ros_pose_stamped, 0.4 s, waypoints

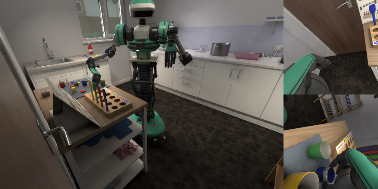R 328 -395 903, 42 -11 -90, 25 97 -1, 23, tips 15 20 125, 15 72 126, 6 44 75, -10 40 66, -22 40 59. L 419 267 1128, 0 0 -100, -100 0 0, 96, tips 15 12 123, 21 -106 124, 4 -106 125, -13 -107 122, -28 -104 102. Base. Camera 1315 304 1347, -86 -22 -46, -23 97 -3
right_pose: {position: {x: 0.3277, y: -0.3951, z: 0.9027}, orientation: {x: 0.121, y: 0.967, z: -0.031, w: 0.223}}
right_gripper: {position: 0.0230}
right_thumb: {thumb_x: 0.0149, thumb_y: 0.0198, thumb_z: 0.1248}
right_index: {index_x: 0.0150, index_y: 0.0720, index_z: 0.1258}
right_middle: {middle_x: 0.0061, middle_y: 0.0435, middle_z: 0.0746}
right_ring: {ring_x: -0.0098, ring_y: 0.0402, ring_z: 0.0658}
right_little: {little_x: -0.0216, little_y: 0.0395, little_z: 0.0591}
left_pose: {position: {x: 0.4195, y: 0.2668, z: 1.1277}, orientation: {x: 0.707, y: -0.707, z: 0.001, w: 0.001}}
left_gripper: {position: 0.0960}
left_thumb: {thumb_x: 0.0150, thumb_y: 0.0120, thumb_z: 0.1231}
left_index: {index_x: 0.0211, index_y: -0.1057, index_z: 0.1242}
left_middle: {middle_x: 0.0040, middle_y: -0.1062, middle_z: 0.1253}
left_ring: {ring_x: -0.0126, ring_y: -0.1069, ring_z: 0.1215}
left_little: {little_x: -0.0282, little_y: -0.1044, little_z: 0.1022}
base: {forward: 0.0000, left: 0.0000, turn_left: 0.000}

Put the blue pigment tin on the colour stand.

right_pose: {position: {x: 0.3278, y: -0.3950, z: 0.9027}, orientation: {x: 0.121, y: 0.967, z: -0.031, w: 0.223}}
right_gripper: {position: 0.0058}
right_thumb: {thumb_x: 0.0165, thumb_y: 0.0413, thumb_z: 0.1192}
right_index: {index_x: 0.0177, index_y: 0.0511, index_z: 0.1198}
right_middle: {middle_x: 0.0062, middle_y: 0.0436, middle_z: 0.0695}
right_ring: {ring_x: -0.0098, ring_y: 0.0401, ring_z: 0.0611}
right_little: {little_x: -0.0206, little_y: 0.0395, little_z: 0.0561}
left_pose: {position: {x: 0.4196, y: 0.2668, z: 1.1276}, orientation: {x: 0.707, y: -0.707, z: 0.001, w: 0.002}}
